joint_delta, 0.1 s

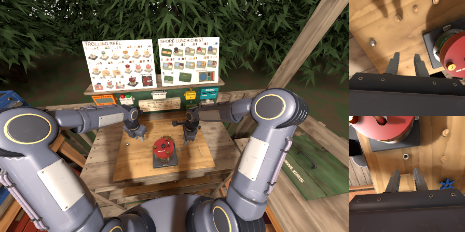R joints -1 31 10 106 -22 47 -62, 443 -129 115, 0 16 -99, 100 -4 -1, 30. L joints -6 32 9 99 -29 54 4, 478 139 140, 5 -3 -100, -46 -89 0, 32. Torso joints 566. Base. Camera 54 -11 723, 71 -10 -70, -14 -99 0

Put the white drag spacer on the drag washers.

R514548531495493476419500 L547529469455507501494500 B500500500
